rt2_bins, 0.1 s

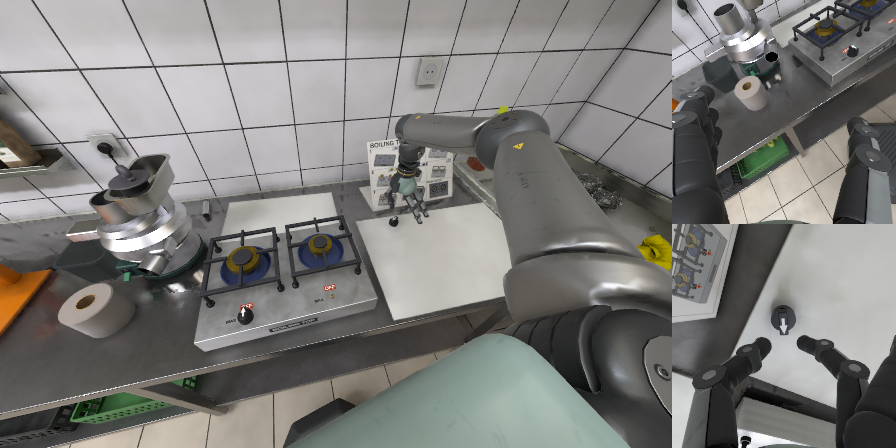R 620 -502 917, -1 0 -100, -92 -38 1, 25, tips 0 -22 145, 23 103 129, 0 21 146, -23 102 129. L 279 477 1160, 73 -46 -51, -65 -70 -30, 126, tips 0 76 145, 23 -74 147, 0 -74 147, -23 -74 147. Base. Head -24 45. Camera 127 -32 1472, 65 -28 -71, -40 -92 0

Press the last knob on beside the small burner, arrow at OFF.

0 128 128 128 128 128 128 204 128 128 128 128 128 128 128 128 128 128 128 128 128 128 128 128 128 128 0 128 128 128 128 128 128 128 128 128 128 128 128 128 128 128 128 128
